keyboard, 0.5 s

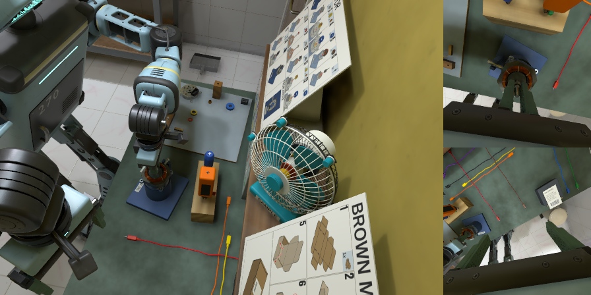R -191 519 154, 0 100 -1, -45 0 -89, 110. L -125 783 487, 1 100 -1, -13 0 -99, 13. Base. Camera 943, 7 81 59, 100 -9 0

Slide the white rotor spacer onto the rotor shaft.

L> f14 x2
